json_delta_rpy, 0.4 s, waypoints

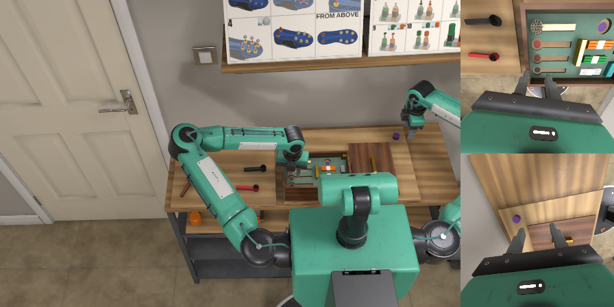R 633 -331 156, 0 0 -100, -100 2 0, 53. L 469 125 142, 0 0 -100, -20 -98 0, 34. Base. Camera -534 214 1637, 59 8 -80, 1 -100 -9

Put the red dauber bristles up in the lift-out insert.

{"right": {"position": {"x": 0.0, "y": -0.1, "z": 0.1}}, "left": {"position": {"x": 5.6, "y": 51.5, "z": -0.5}, "rotation": {"roll": 0.0, "pitch": 0.1, "yaw": 29.4}}}
